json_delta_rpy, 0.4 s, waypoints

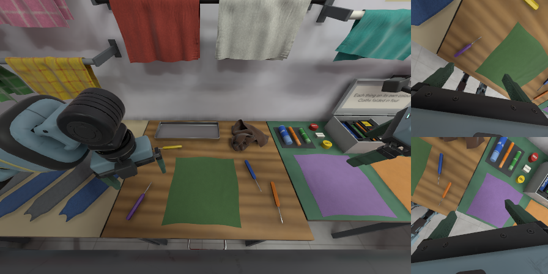R 409 -407 1029, 24 2 -97, 64 -76 14, 110. L 366 176 957, 0 0 -100, 39 -92 0, 110. Base. Head 0 48. Camera 192 0 1310, 67 0 -74, 0 -100 0

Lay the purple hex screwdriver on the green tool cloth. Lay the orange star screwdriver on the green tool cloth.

{"right": {"position": {"x": -19.4, "y": -6.2, "z": -52.6}, "rotation": {"roll": -1.0, "pitch": 2.7, "yaw": 21.5}}, "left": {"position": {"x": 0.2, "y": 0.0, "z": 0.3}}, "base": {"forward": -0.3, "left": 0.0, "turn_left": 0.0}}
